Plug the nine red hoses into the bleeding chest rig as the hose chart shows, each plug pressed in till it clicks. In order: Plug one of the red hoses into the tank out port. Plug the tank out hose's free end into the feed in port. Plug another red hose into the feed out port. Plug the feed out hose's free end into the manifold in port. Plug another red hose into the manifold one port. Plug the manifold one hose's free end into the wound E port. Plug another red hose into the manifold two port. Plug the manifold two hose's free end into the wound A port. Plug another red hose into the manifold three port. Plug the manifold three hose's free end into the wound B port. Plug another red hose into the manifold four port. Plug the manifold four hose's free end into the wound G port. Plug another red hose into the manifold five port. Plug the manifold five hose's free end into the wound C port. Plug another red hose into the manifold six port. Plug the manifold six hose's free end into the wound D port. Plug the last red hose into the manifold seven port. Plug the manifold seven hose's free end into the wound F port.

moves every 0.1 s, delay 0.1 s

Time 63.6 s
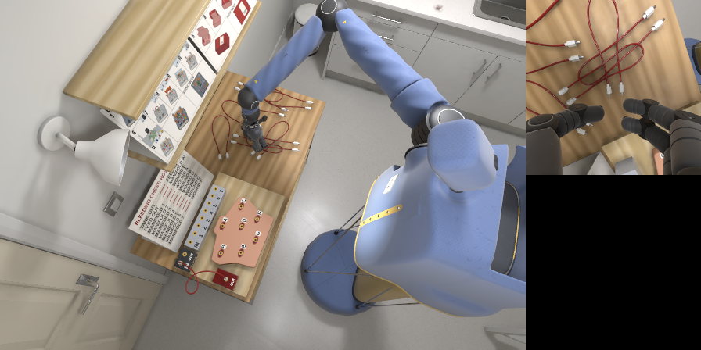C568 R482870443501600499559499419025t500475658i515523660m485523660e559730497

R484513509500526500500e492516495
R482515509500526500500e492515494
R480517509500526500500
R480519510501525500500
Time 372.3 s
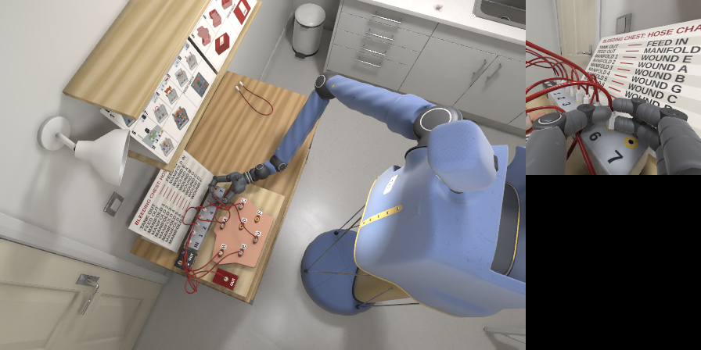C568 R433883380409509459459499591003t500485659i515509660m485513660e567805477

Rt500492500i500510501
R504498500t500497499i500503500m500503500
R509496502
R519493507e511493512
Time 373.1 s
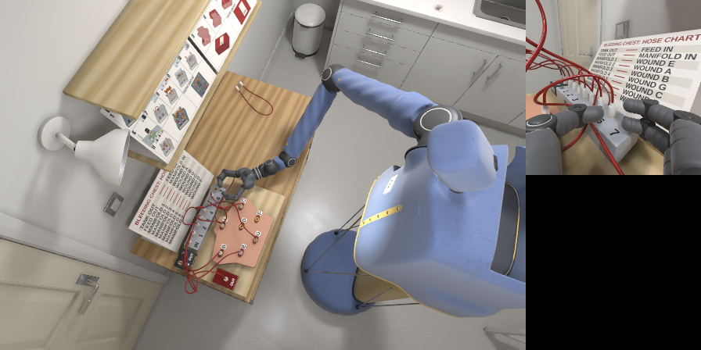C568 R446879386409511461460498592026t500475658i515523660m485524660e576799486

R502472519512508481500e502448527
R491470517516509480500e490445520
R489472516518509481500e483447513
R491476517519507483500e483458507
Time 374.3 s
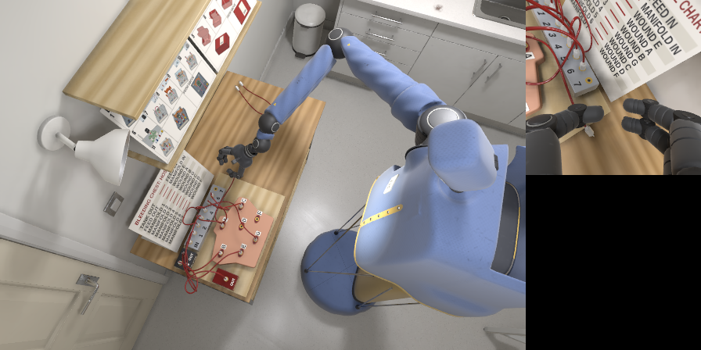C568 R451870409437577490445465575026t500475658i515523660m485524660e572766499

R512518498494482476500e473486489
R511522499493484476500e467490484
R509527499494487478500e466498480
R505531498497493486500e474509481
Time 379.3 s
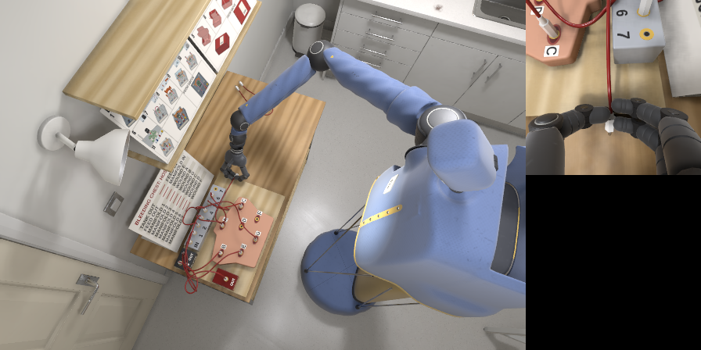C568 R458901408487590459410507544002t500484657i515506658m485511659e555771487

R501491499t500505498i500497499m500493497
R501490498t500504499i500498500m500494498
R501490498
R501493499t500503499i500499500m500495498
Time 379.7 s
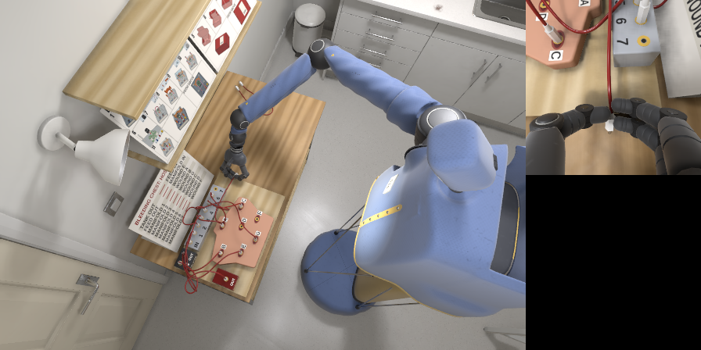C568 R458897408486590459410506544002t500484658i515506659m485511661e555769488

Rt500503499m500495498
hold
hold
R500496499
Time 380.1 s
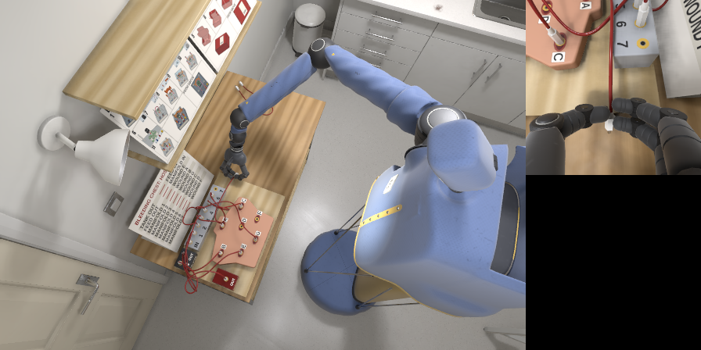C568 R458897408487590459410507544002t500484659i515507660m485510661e556769489

R500493498
R501487499
R502480499
R505470499500501501500e508485510
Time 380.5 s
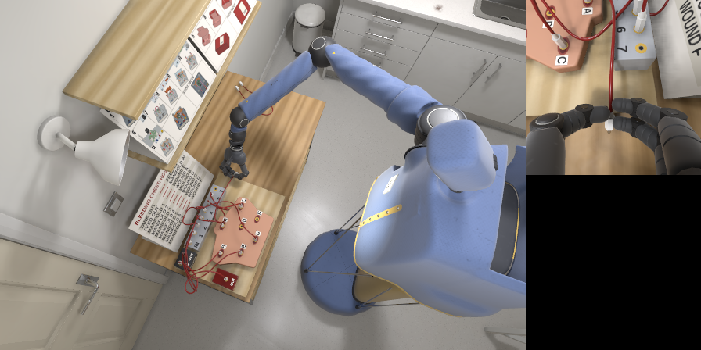C568 R458893408486590459410506544002t500484659i515507660m485510661e556768489

R510464497499502503500e517481516
R520464496496505508500e538486526
R529469494493509513500e560497533
R534474491491511517500e573510532
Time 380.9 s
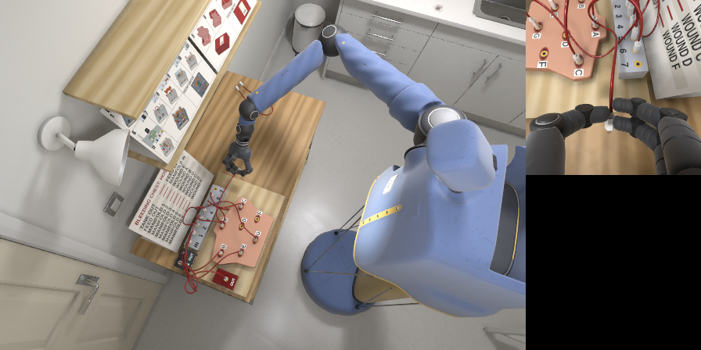C568 R462880408479588458412502548002t500484659i515507660m485510661e566761497

R534478488489512520500e578518526
R533482481488512520500t500504498i500497499m500495498e574523518
R532485475488512520500t500505498e566526511
R531488470489511518500i500497498m500494497
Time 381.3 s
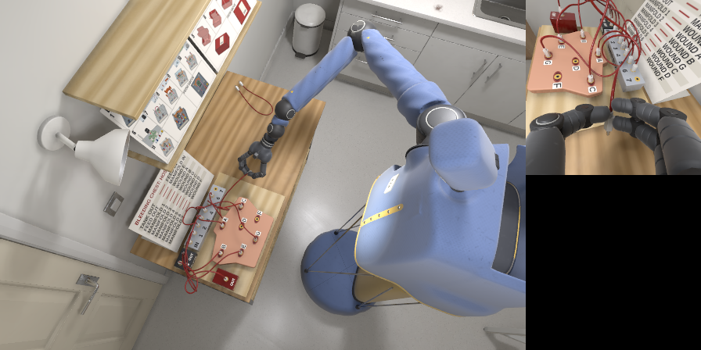C568 R477869401446569452425486565001t500484659i515506660m485509661e596766508

R531490467490511516500t500506497i500496498
R531492462490512514500m500493497
R530494459491513512500e523541487
R525497456492513509500t500508496i500495497m500492496
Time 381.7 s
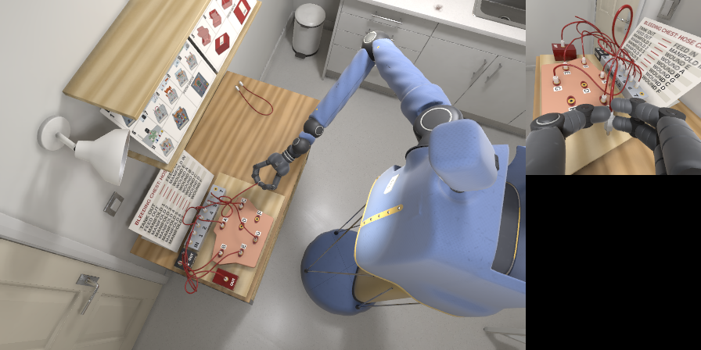C568 R490864386426550455441482578001t500484659i515505660m485509661e614779508

R519501453493514506500
R513505452493516504500
R504509454493517503500t500509495i500494496m500491495e492572455
R497513457493517502500e489572447
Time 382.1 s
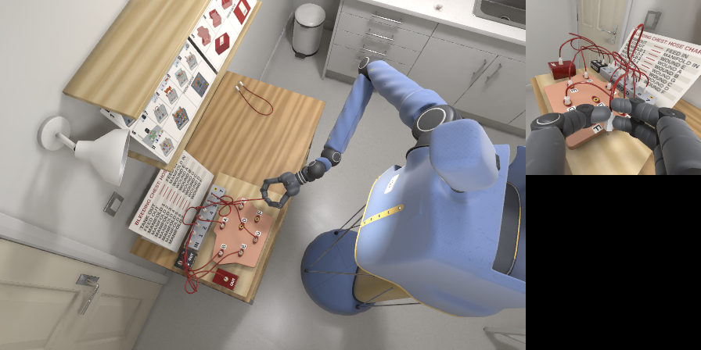C568 R497865368415540467460488591000t500485659i515505660m485509661e615802497

R490519459493516501500t500510494i500493496m500490495e488569441
R484524460493515501500e486565437
R473527466495511502500t500511494m500489494e482549444
R463531477498506501500e476528461
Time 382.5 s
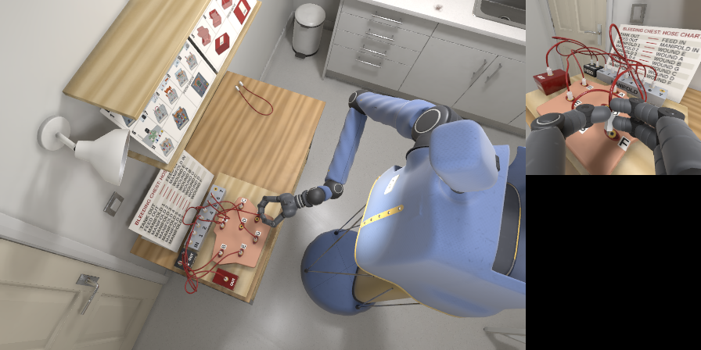C568 R491873351409537482479498598000t500485659i515504660m485509661e609831473

R458526486500503501500t500512493i500493495m500488493e473512476
R460515491e474504485
R466506493t500513492i500492495m500487493e477499491
R475502494e482498495
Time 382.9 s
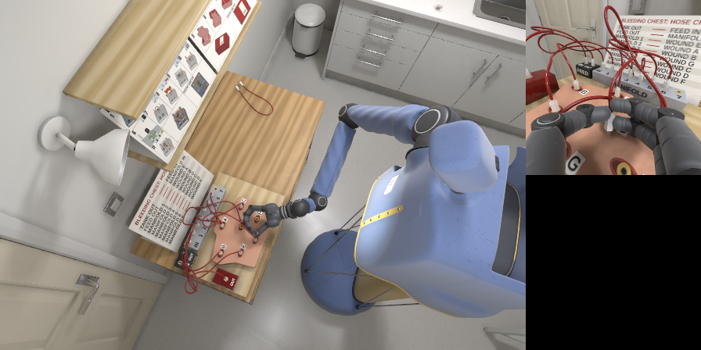C568 R473883346408535485484498599000t500485659i515504659m485509661e598839460

R484500495
R490500498
R495500498
hold
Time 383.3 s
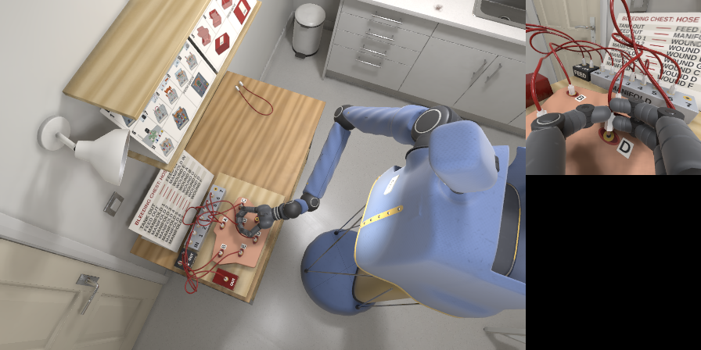C568 R466883345408535485483498599000t500485659i515504659m485509661e592839458

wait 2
R501499499
R502500499
R501501499
R500503499
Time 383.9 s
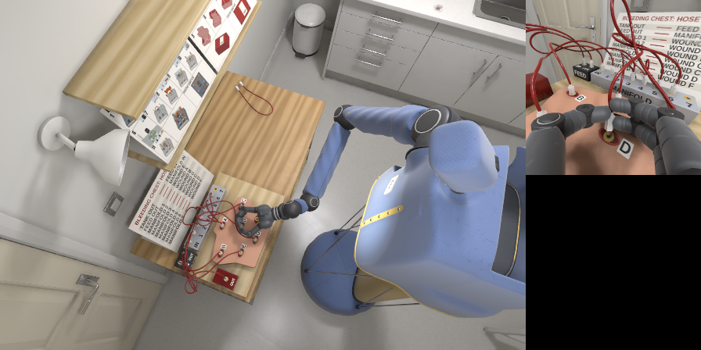C568 R467883345408536485483499599000t500485659i515504659m485509661e592839458

R499504499
R498504498
R498504498
R499504498
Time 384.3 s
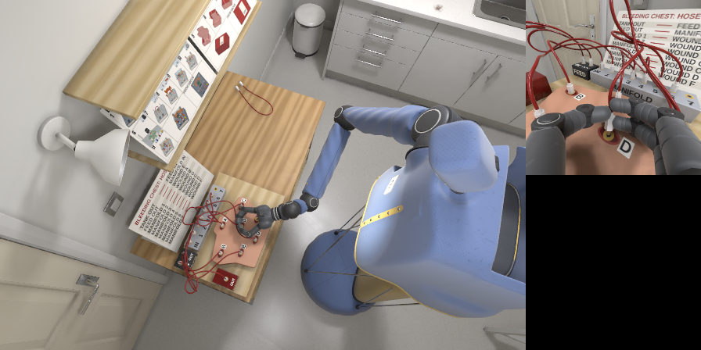C568 R466885345408536485483499599000t500485659i515504659m485509661e592839457

R499503498
R501498499500500500500
hold
hold
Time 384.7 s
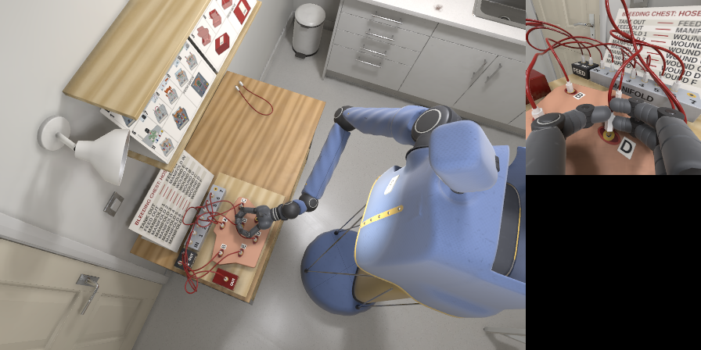C568 R466886345408536485484500599000t500485659i515504659m485509661e593839457

hold
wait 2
R500500498501500501500
R502502498501500503500
R503505499500500504500
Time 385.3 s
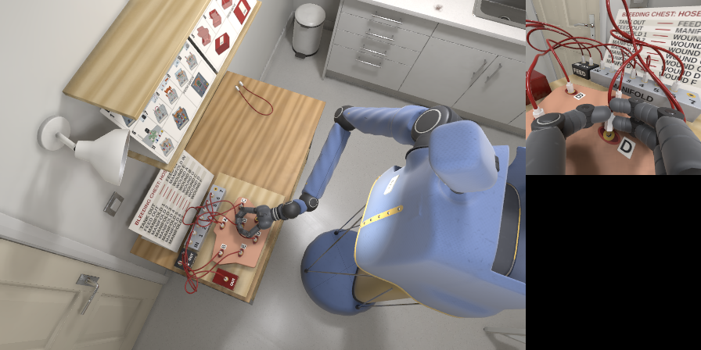C568 R466886345408536485483500599000t500485659i515504659m485509661e593839457

R505506499500500505500
R506507499500500505500
R507509498500500505500
R507509499500500505500
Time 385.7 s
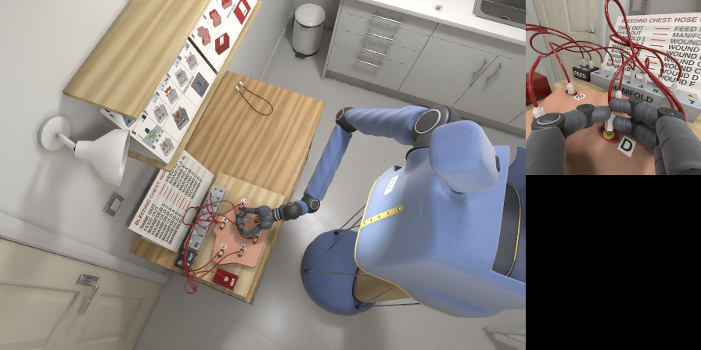C568 R466886345406530484483500599000t500485659i515504659m485509661e595841456

R507509499501500505500
R507509499501500505500
R507510499500500504500
R507510499500500502500
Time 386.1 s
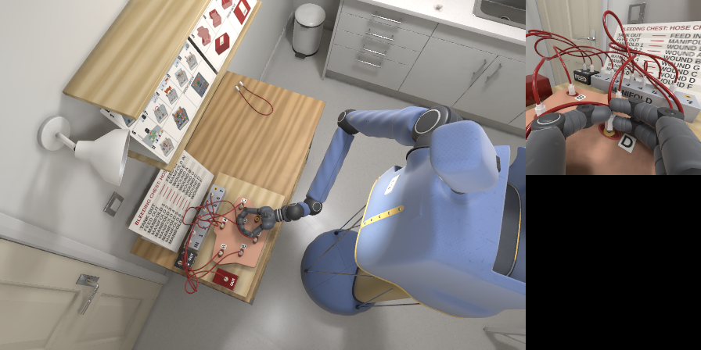C568 R468887345404522484483499599000t500485659i515504659m485509661e597843454

R506510499501500501500
R506511499501500501500
R507510499501500501500
R507510499501500501500
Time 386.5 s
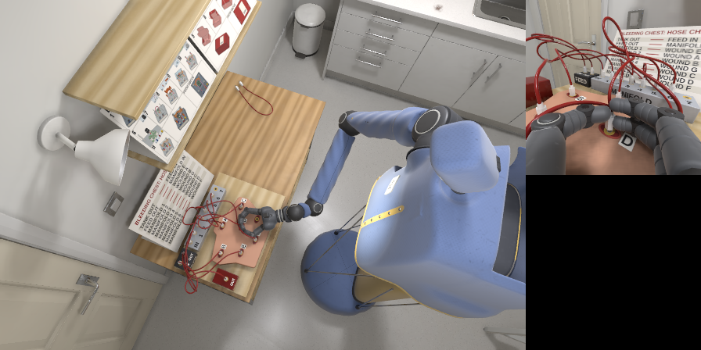C568 R468887345403518484484499599000t500485659i515504659m485510662e598844453

R506510499
R506510499501500500500
hold
hold
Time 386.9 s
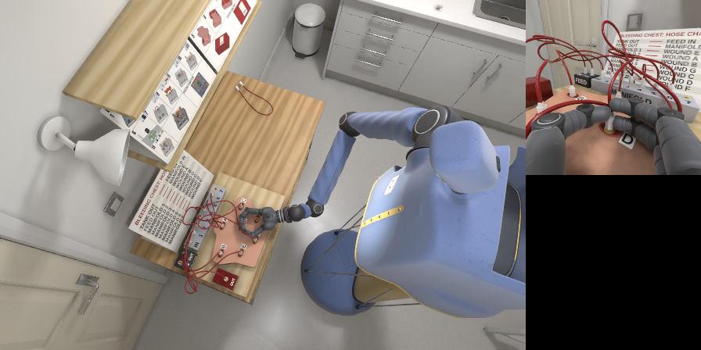C568 R469887345403516484484499599000t500485659i515504659m485510662e599845453

R504506499
hold
hold
R501499498500500500500
R502499498500500501500t500506496i500501498m500495495
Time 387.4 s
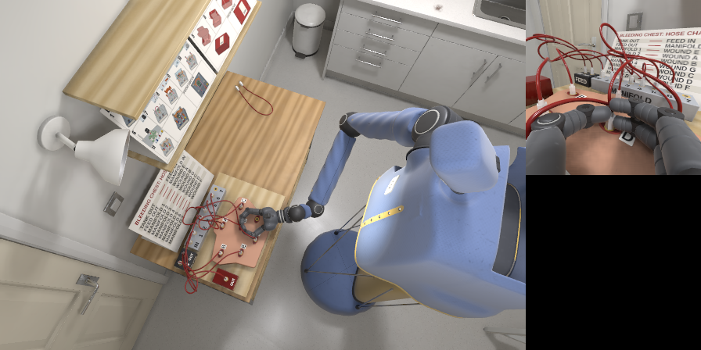C568 R469888345403516484484499599000t500485659i515504659m485510662e599845452

Rt500496498i500513500m500506497
R503500498t500490501i500518501m500513498
Rt500489501i500517501m500513499
Rt500489502i500510501m500509500
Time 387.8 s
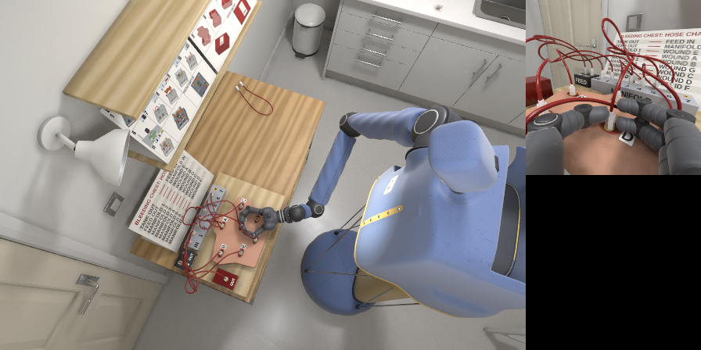C568 R469888346402515484484499599015t500481659i515518660m485518660e600845452

R505497498t500492501i500503500m500503500
R509493498t500494500
R518485499t500495499
R527478500e514495513
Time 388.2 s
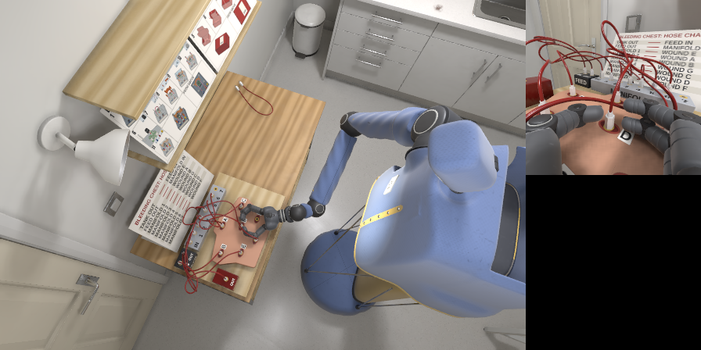C568 R471886346402515485484499599027t500474659i515523660m485524660e601845453

R541475503t500497499e522493518
R552477507500500500500t500501500e532493520
R556479508t500504500e537493519
R553481510e536491519
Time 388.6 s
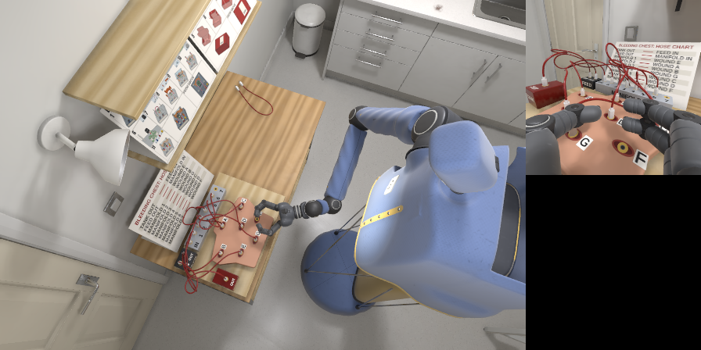C568 R487878348403516484484499599030t500471658i515523660m485524660e611843460

R539482521502499500500e530481528
R522483536504499499500t500501500e522469539
R505490548507497497500e513455549
R494497554511494494500e507443555
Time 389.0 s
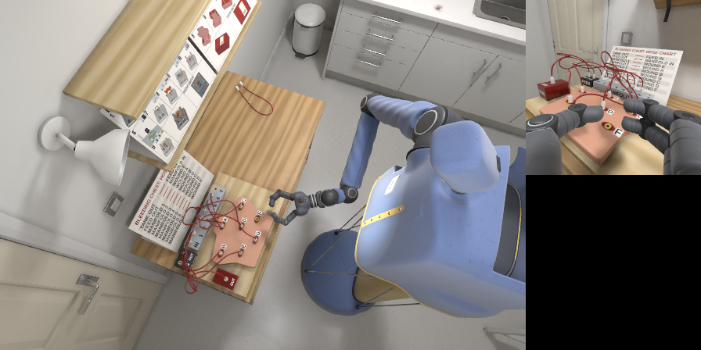C568 R505870360403519484482495598026t500475658i515523660m485523660e623835471

R488501556514492493500e503435556
R488502553515490492500e502432552
R488502552516489491500e503431546
R488502551517488491500e505432540
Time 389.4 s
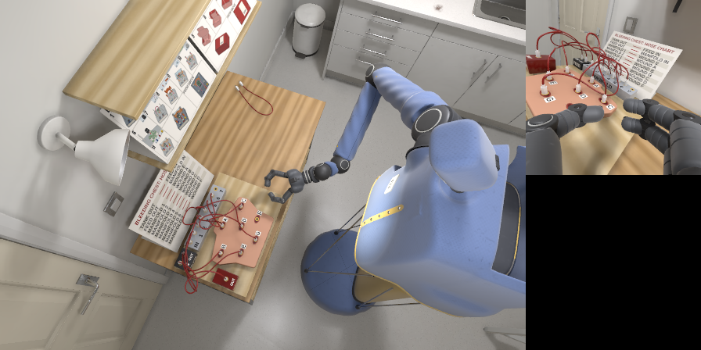C568 R500871384408533478469477592026t500475658i515523660m485523660e625810493

R487504552517488491500e505436533
R488505552517488492500e505444526
R488505552516487492500
R488506554516487492500
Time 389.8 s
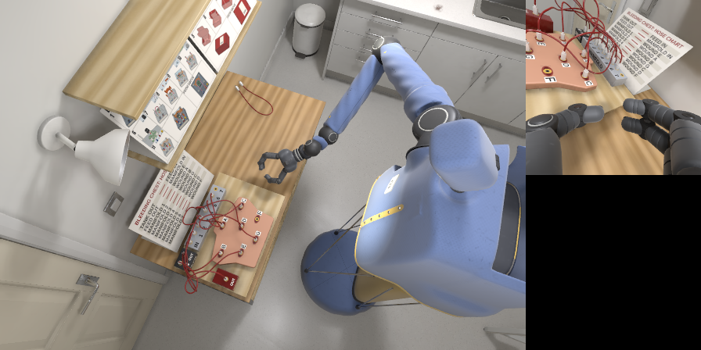C568 R494874407417549473451459577026t500475658i515523660m485523660e626785507

R488506554516487493500
R488507553515488493500e499468510
R488507553515488494500e495474507
R488507553515488494500e494477506
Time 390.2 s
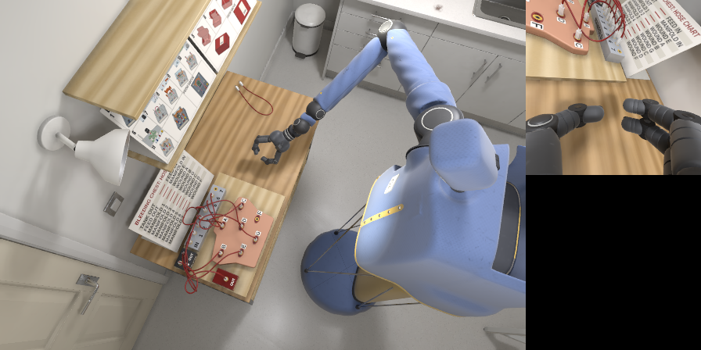C568 R489878431427562472435449556026t500475658i515523660m485523660e627770512

R489507553515488495500
R488506552515488495500
R488507553515489495500
R488507552515489494500e481489501
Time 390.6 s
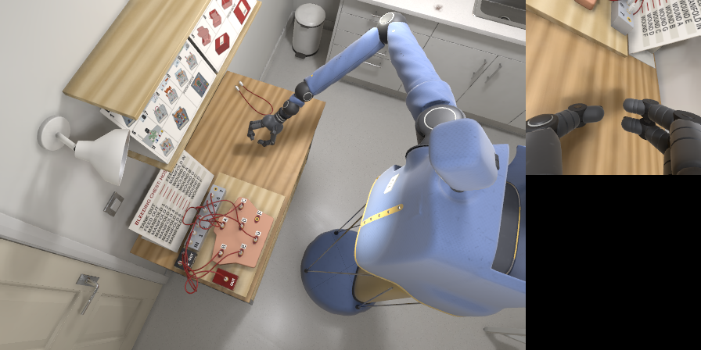C568 R485882453435572474424444534026t500475658i515523660m485523660e625762514

R488507552515489494500e478487501
R487505552515489494500
R488505551515488493500
R487504551515488492500
